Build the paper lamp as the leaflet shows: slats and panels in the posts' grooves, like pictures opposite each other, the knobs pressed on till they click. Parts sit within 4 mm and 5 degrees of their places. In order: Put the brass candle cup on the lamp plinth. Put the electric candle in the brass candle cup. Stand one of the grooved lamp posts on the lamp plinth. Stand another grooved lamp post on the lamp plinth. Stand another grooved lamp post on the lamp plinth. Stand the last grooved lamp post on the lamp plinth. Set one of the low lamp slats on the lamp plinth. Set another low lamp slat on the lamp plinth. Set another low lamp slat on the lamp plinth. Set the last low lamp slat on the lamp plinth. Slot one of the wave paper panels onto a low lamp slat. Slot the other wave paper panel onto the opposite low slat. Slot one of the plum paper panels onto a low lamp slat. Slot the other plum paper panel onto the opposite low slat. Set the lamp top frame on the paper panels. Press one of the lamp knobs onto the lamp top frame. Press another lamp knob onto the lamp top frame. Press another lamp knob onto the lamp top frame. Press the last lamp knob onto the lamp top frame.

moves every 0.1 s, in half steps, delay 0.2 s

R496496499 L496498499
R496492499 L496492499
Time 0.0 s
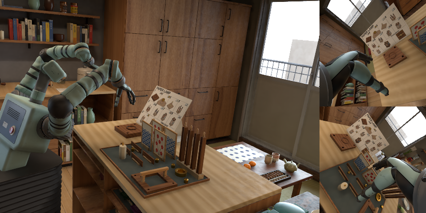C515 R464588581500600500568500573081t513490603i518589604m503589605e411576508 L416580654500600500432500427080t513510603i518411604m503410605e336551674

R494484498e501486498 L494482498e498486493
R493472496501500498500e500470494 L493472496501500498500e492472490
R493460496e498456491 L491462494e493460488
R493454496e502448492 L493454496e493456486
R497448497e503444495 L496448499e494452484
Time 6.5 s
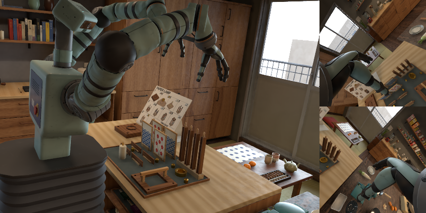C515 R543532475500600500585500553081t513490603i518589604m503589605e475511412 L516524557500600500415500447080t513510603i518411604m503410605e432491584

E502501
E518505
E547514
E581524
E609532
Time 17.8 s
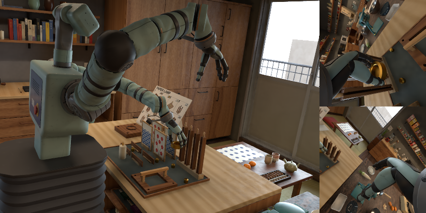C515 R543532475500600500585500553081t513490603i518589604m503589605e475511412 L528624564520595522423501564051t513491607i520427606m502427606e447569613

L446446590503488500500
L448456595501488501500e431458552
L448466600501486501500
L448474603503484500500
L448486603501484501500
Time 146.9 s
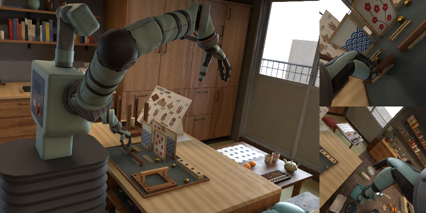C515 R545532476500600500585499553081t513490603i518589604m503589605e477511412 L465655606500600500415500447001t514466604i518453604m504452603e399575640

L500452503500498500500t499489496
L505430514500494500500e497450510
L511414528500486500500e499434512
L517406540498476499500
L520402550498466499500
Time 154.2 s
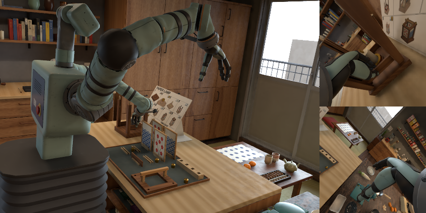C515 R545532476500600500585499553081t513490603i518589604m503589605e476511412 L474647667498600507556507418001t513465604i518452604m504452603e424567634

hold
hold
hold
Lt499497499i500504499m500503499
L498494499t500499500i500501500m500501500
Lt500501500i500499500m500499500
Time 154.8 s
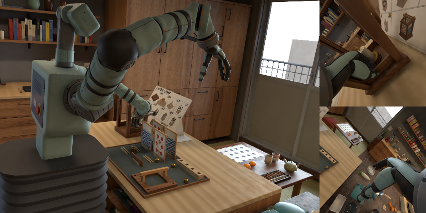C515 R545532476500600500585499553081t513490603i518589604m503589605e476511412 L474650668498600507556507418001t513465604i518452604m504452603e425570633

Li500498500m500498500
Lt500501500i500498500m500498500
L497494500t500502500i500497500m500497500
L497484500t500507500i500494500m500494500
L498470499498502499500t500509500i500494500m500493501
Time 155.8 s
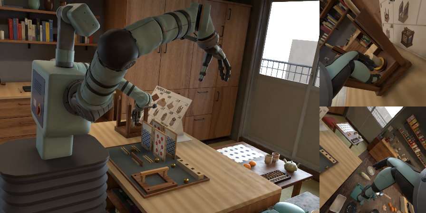C515 R545532476500600500585500553081t513490603i518589604m503589605e476511412 L475635666498600507548507412020t513476604i518444605m504444605e421561636

L516414439496550502500
L518436419498552503500
L522460401498552503500
L519484392496552502500
L517502388496552502500
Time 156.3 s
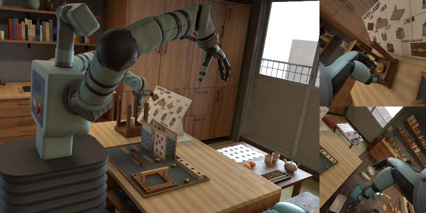C515 R545532476500600500585500553081t513490603i518589604m503589605e476511412 L479613650500600505502505400021t513478604i518444605m504444605e411546640

L514518385496550502500
L509530384496548502500
L507538388496548502500
L504542391496546502500
L503546392497544500500
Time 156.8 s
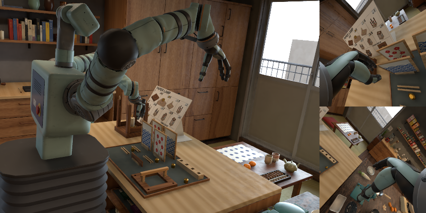C515 R545532476500600500585500553081t513490603i518589604m503589605e477511412 L482617619500600504456503410021t513478604i518444605m504444605e415547639

L502550394496542499500
L501552398496540499500e544548478
L501556406497538500500e545548474
L503558420497530500500
L504556438496522499500
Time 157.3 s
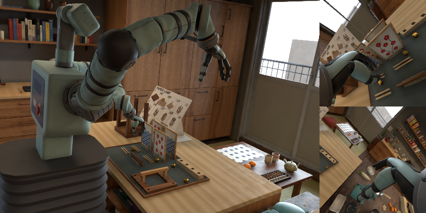C515 R545532476500600500585499553081t513490603i518589604m503589605e477511412 L482632590500600502424501435021t513478604i518444605m504444605e426559634

L503554460496514499500
L501548478498506499500
L497536490
L497524498
L497512500
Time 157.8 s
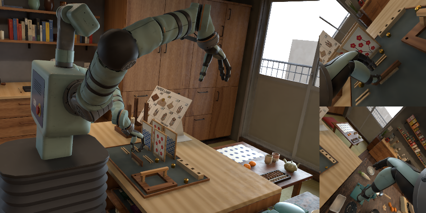C515 R545532476500600500585499553081t513490603i518589604m503589605e476511412 L483646577499600500415500447021t513478604i518444605m504444605e433572627

L497504500
hold
L497498500500502500500
hold
hold
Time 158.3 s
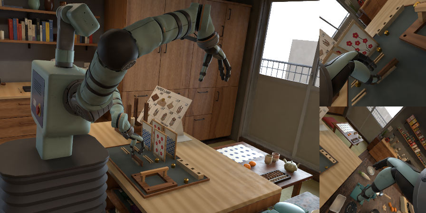C515 R545532476500600500585499553081t513490603i518589604m503589605e477511412 L483649577500600500415500447021t513478604i518444605m504444605e433575626

L499512502498498499500
L499524502
L497524500e502512494
L497516500501500498500
L497508500
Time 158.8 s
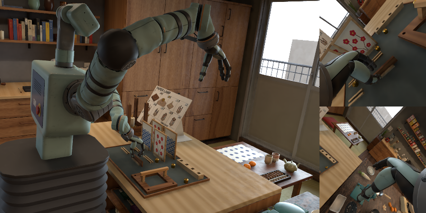C515 R545532476500600500585499553081t513490603i518589604m503589605e477511412 L483654577500600499415499447021t513478604i518444605m504444605e433578625

hold
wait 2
Lt500496500i501503500m499503500
Lm499505499
Lt500496500
Lt500495500i500503500m500505498
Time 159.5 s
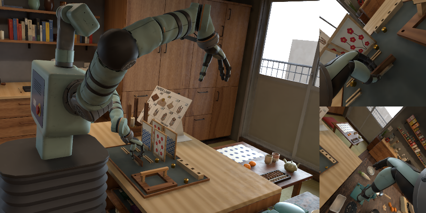C515 R545532476500600500585499553081t513490603i518589604m503589605e477511412 L483655577500600500415500447019t513476604i518445605m503445605e433579625

Lt500495500m501505499
Lt501495500i500503500m501504499
Lt501494499i500503500m500504499
Lt501493499i500504500m500504499
Lt501493498i499504499m500504498
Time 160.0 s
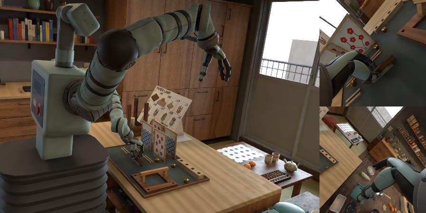C515 R545532476500600500585499553081t513490603i518589604m503589605e477511412 L483655577500600500415500447006t513470604i519449605m504452604e433579625

Lt501493498i499505499m500505498
Lt501491497i499505498m500505497
Lt500491497i500505498
Li500506498m501505497
hold
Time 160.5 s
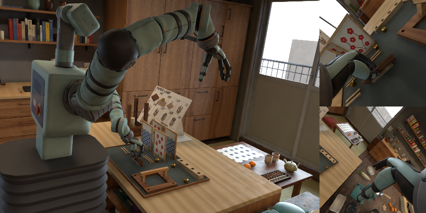C515 R545532476500600500585499553081t513490603i518589604m503589605e477511412 L483655577500600500415500447001t514467604i518453604m503453603e433579625

L499484502
L499462502
L496444512
L494432531e484444528
L490426553e467430538
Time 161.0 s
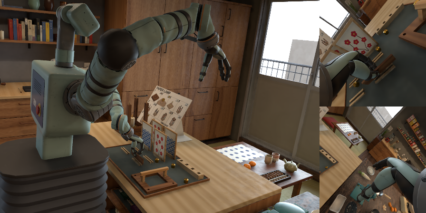C515 R545532476500600500585499553081t513490603i518589604m503589605e477511412 L483650578500600500415500447001t513467604i518454604m504454603e433577626

L484422575e445422544
L476424589
L472428594502500501500
L468430593
L463432592
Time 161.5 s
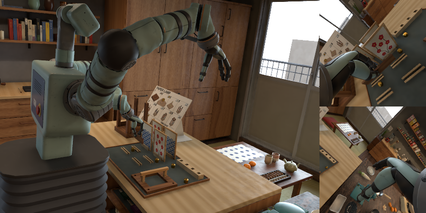C515 R545532476500600501585499553081t513490603i518589604m503589605e477511412 L480630596501600500415500447001t513467604i518454604m504454602e420558637

L460434593
L459436594
L458438596
L458442596500498500500
L455448596498498499500
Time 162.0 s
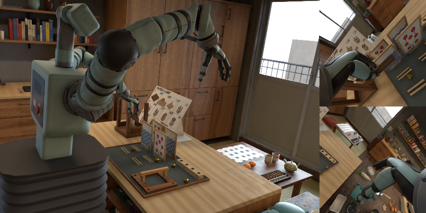C515 R545532476500600501585499553081t513490603i518589604m503589605e477511412 L471612623500600500415500447001t513467604i518454604m504454602e392542642

L456450599
L454454601498500499500
L456460599497500498500
L461468596
L466478585498500499500
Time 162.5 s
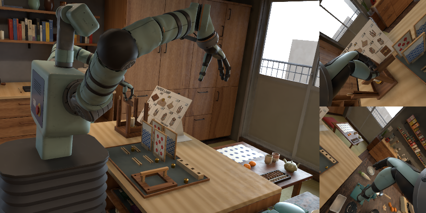C515 R545532476500600500585499553081t513490603i518589604m503589605e477511412 L460599650502600498416500446001t513467604i518454604m504454602e369535638

L473486572
L480490560
L486498542
L489504524
L494506511
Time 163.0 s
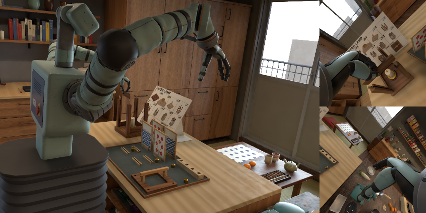C515 R545532476500600500585499553081t513490603i518589604m503589605e477511412 L453595672503600496416500446001t513467604i518454604m504454602e365534637

L499504502
hold
L498498499
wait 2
L500500497496500502500e509494502
L500502497494500505500
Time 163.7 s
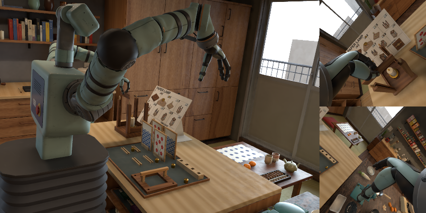C515 R545532476500600500585499553081t513490603i518589604m503589605e477511412 L453597674502600497416500446001t513467604i518454604m504454602e365535637

L500500497492500507500
L500502497492500507500
L501510498
L498518499
L497518498
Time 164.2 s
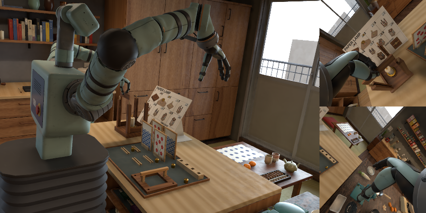C515 R545532476500600500585499553081t513490603i518589604m503589605e477511412 L453598674498600491416493446001t513467604i518454604m504454602e368534638

L498516499
L498510499
hold
L500498497
L498498499
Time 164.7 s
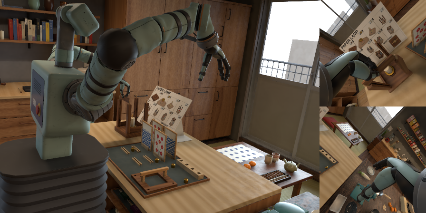C515 R545532476500600500585499553081t513490603i518589604m503589605e477511412 L453603674497600491416493446001t513467604i518454604m504454602e369536638

L498498499
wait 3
L498498499
L498504499
L498508499
L498510499
L498512499
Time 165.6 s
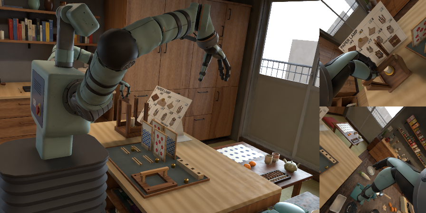C515 R545532476500600500585499553081t513490603i518589604m503589605e477511412 L453604674497600491416493446001t513467604i518454604m504454602e370536639

L498518499500498500500
L498528499
L498544499
L500554497
L498560499
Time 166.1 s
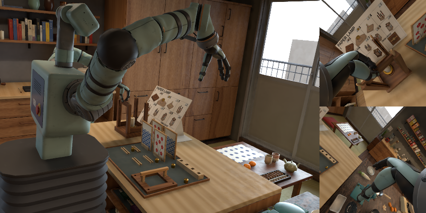C515 R545532476500600500585499553081t513490603i518589604m503589605e477511412 L453611674497600491416492446001t513467604i518454604m504454602e371538639

L498562499
L498560499
L498560496
L498560499e528524506
L498560499
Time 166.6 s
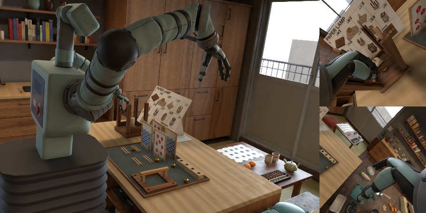C515 R545532476500600500585499553081t513490603i518589604m503589605e477511412 L453630674497599490416492446001t513467604i518454604m504454602e377546642

L498554499
L498550499
L498540499
L497532500
L497522500
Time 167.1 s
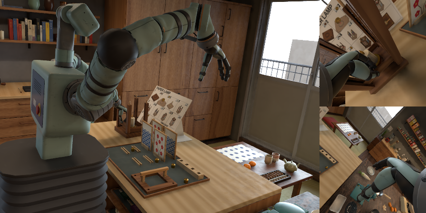C515 R545532476500600500585499553081t513490603i518589604m503589605e477511412 L453645674497599490416492446001t513467604i518454604m504454602e382551643

L500514497
L498506499
hold
hold
hold
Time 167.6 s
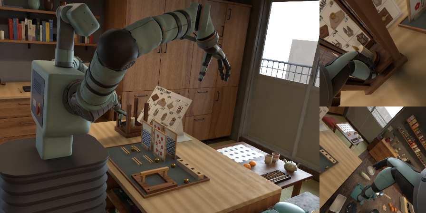C515 R545532476500600500585499553081t513490603i518589604m503589605e477511412 L453650674497600491416492446001t513467604i518454604m504454602e384555643

L498496499t500495498i500503499m500502499
L500494497t499500500i500501500m500501500
Lt500501500i500499500m500499500
L498496499t500501500i500498500m500498500
Lt500502500i500497500m500497500
L498494499t500503500i500497500m500497500
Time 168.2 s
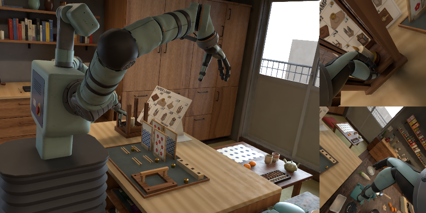C515 R545532476500600500585499553081t513490603i518589604m503589605e477511412 L453649674497600491416493446003t513469605i518453605m504454603e384555643

L498484499t500506500i500495500m500494501
L498470499m500495502
L500444497i499496501
L504416498
L510398500m500499501
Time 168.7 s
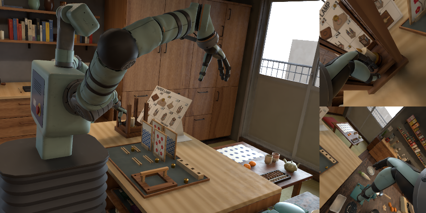C515 R545532476500600500585499553081t513490603i518589604m503589605e477511412 L453645674497600491416493446014t513474605i518448605m504447604e383553643

L517390500499500502500
L533392500
L551400496e520464497
L567420480501500498500t499501500e534474501
L578442466e545488504
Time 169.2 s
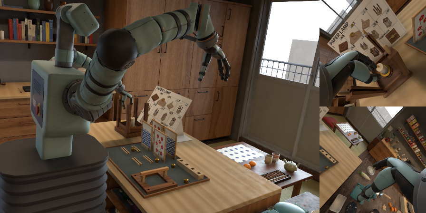C515 R544532476500600500585499553081t513490603i518589604m503589605e477511412 L459617674497600491417492445017t513475605i517446605m504446605e378542642

L584460448502502497500e550490503
L585470434
L580480420502500497500
L576486415505500496500
L573490412505502496500
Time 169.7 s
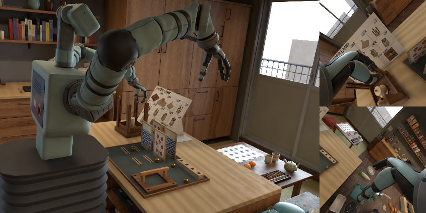C515 R545532476500600500585499553081t513490603i518589604m503589605e477511412 L483605658499600492416495446018t512476605i517446605m504446605e393537641

L570492410505502496500
L567496408507500498500
L565500406507500498500e583496480
L565506406506502499500e585496474
L564510408506502499500
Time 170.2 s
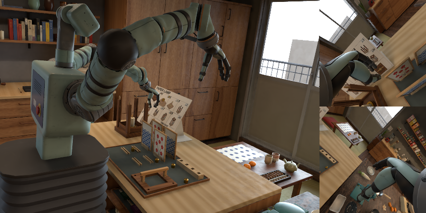C515 R545532476500600500585500553081t513490603i518589604m503589605e476511412 L502604633501600498416500446018t512476605i517446605m504446605e413536638

L560518410
L558524416
L551528428501500498500
L543530440
L534532455
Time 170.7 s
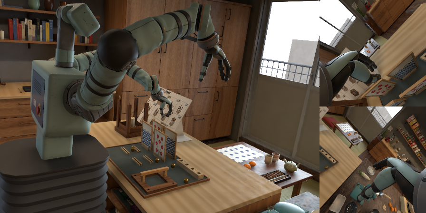C515 R545532476500600500585499553081t513490603i518589604m503589605e476511412 L517609610501600501415502447018t512476605i517446605m504446605e431539629

L524530468
L513524482
L502518494
L497512500
L496504502
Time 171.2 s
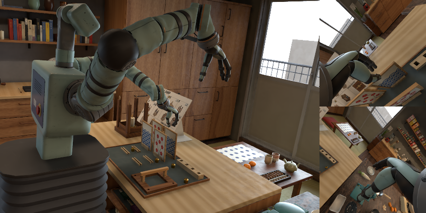C515 R545532476500600500585499553081t513490603i518589604m503589605e476511412 L525618600501600501415502447018t512476605i517446605m504446605e443546621

L497500500
hold
hold
hold
hold
hold
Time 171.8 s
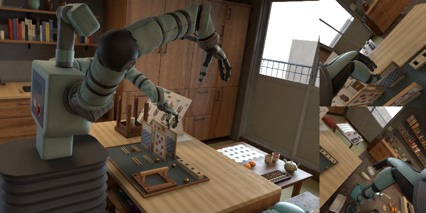C515 R545532476500600500585499553081t513490603i518589604m503589605e476511412 L525619600502600501415502447018t512476605i517446605m504446605e443547621

L496496502
hold
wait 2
L496510502499500502500e506502495
L496520505498500503500
L498520503498500503500
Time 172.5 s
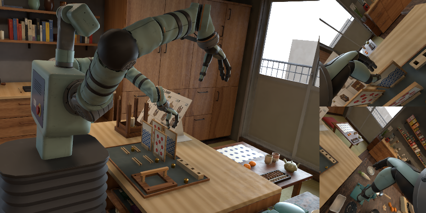C515 R545532476500600500585499553081t513490603i518589604m503589605e476511412 L525620601502600501415502447018t512476605i517446605m504446605e443547621

L497514500
L496506499
hold
hold
L497498500
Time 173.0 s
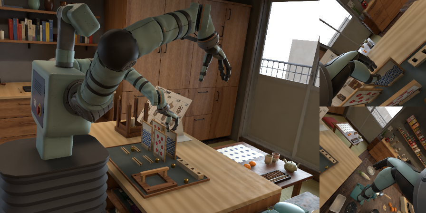C515 R545532476500600500585499553081t513490603i518589604m503589605e476511412 L524624601500600500415500447018t512476605i517446605m504446605e444549620

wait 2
Lt500495500i501504499m499505498
hold
Lt500495500i501504499
Lt501494499i500504499m500504499
Lt501494499m501504499
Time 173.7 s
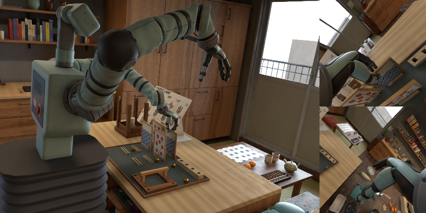C515 R545532476500600500585499553081t513490603i518589604m503589605e476511412 L524624601500600500415500447012t512473605i518448605m503449604e444549620

Lt501493499i499503500
Lt501494499i499503500m500504499
Lt501494499i500503499
Lt500492498i500505498
Lt500491497i500506498m500504498
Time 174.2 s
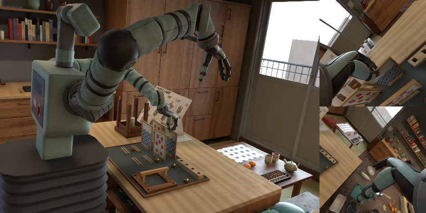C515 R545532476500600500585499553081t513490603i518589604m503589605e476511412 L524624601500600500415500447002t513467604i518452605m503453603e444549620

Lt500490497m501505498
Lt500489496
L497494500m501505497
L497484500
L497470500
L497454500
L498440503
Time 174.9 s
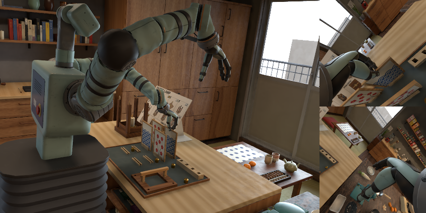C515 R545532476500600500585499553081t513490603i518589604m503589605e476511412 L524622601500600500415500447001t513467604i518454604m504454603e444548620

L502422507500496500500
L509408514498492499500
L517402530497482500500
L520400547497472500500
L512404561497466500500
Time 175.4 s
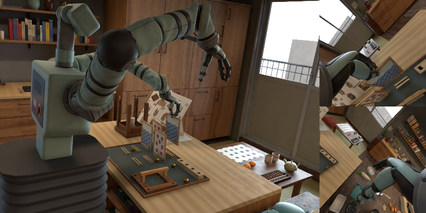C515 R545532476500600500585499553081t513490603i518589604m503589605e476511412 L526603604500600499418500443000t513467604i518453604m504454603e441539621

L499412574497462500500e498460486
L482422581497460498500
L465430584497460498500
L451436586497460500500
L439444584497460500500
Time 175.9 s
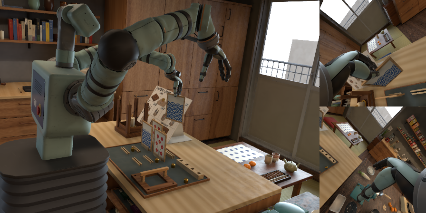C515 R545532476500600500585499553081t513490603i518589604m503589605e476511412 L527579622501600496443497418000t513467604i518453604m504454603e440528618

L432450581498460499500
L426456579500460500500
L422460577499460502500
L418464576497460500500
L414468575497460500500
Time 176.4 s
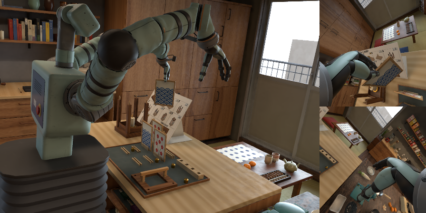C515 R545532476500600501585499553081t513490603i518589604m503589605e476511412 L509564648504600494481495402000t513467604i518453604m504454603e427519625

L412470574497460500500
L410474573499460502500e463486510
L410478573499460502500e464490508
L409484572499460502500e470496510
L410488570499462502500
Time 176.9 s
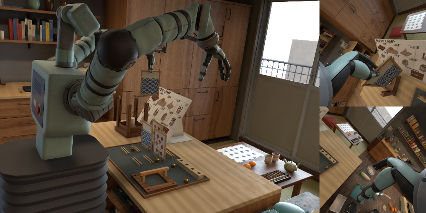C515 R545532476500600500585499553081t513490603i518589604m503589605e476511412 L489558667507600493515492401000t513467604i518453604m504454603e417516628

L413492570499462502500
L414500568499464502500
L423510560500474500500
L436518549500484500500
L454526535500490500500
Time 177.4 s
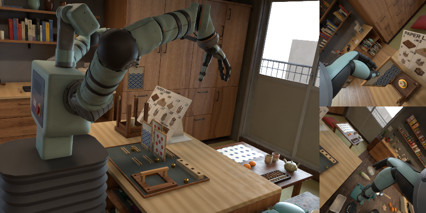C515 R545532476500600500585499553081t513490603i518589604m503589605e477511412 L466556687509599493548490413000t513467604i518453604m504454603e409517632

L470532523
L484528511
L493520502
L497512500
L498504499
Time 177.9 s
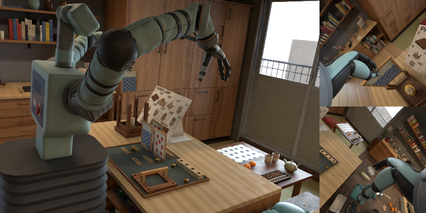C515 R545532476500600500585499553081t513490603i518589604m503589605e477511412 L457564695510599494553489416000t513467604i518453604m504454603e403521635

hold
hold
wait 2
L500496497
L501496496
hold
